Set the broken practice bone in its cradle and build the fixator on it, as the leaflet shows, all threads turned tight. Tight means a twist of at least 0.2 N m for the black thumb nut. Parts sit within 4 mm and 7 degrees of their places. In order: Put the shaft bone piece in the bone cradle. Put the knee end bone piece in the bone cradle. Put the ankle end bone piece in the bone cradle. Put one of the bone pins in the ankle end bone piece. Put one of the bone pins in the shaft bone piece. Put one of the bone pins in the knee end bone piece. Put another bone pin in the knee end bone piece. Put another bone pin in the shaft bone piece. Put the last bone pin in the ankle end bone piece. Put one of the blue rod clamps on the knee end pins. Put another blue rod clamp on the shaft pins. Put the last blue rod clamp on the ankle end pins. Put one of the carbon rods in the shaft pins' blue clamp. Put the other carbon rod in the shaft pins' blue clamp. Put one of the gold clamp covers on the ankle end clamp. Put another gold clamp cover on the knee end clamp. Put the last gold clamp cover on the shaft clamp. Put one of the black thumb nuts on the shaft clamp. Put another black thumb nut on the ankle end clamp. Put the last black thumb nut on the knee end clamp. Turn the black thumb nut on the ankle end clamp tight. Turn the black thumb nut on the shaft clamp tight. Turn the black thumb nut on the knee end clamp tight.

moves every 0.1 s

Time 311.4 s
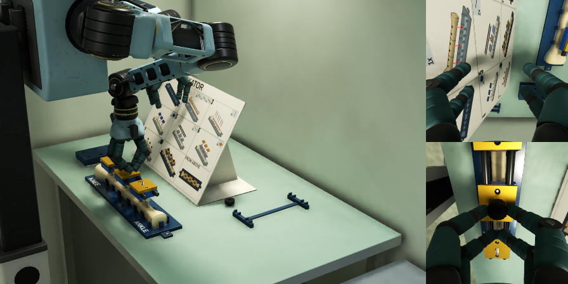C522 R448677635501600495585501553020t518483631i519519631m481507628r481493628e504589598 L471650693501600501415501448067t519542631i519458631m481458631r481542631e402576722

Rt500505499i500491498m500502501r500498501
Rt500502499i500496499m500501500r500499500
Rt500499500i500500499m500499500r500501500
Rt500498500i500502500m500501500r500499500
Rt500496500i500504500m500504500r500496500
Rt500489500i500511500m500515502r500485502
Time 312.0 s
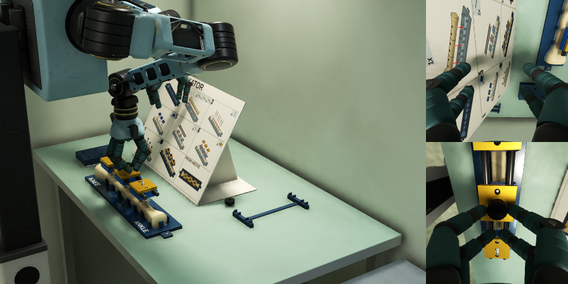C522 R448677635501600495585501553027t518479631i519522631m481510628r481490628e504589598 L471650693501600501415501448067t519542631i519458631m481458631r481542631e402576722

Rt500491499i500510500m500516502r500484502
Rt500494500i500505500m500514502r500486502
Rt500499500m500509502r500491502
Ri500498500m500505501r500495501
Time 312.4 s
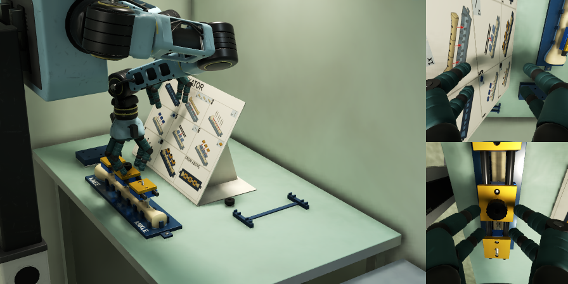C522 R448677635501600495585501553041t518472631i519529631m481526631r481474631e504589598 L471650693501600501415501448067t519542631i519458631m481458631r481542631e402576722

hold
R500495498i500499500m500502500r500498500
R500487498
R500478499
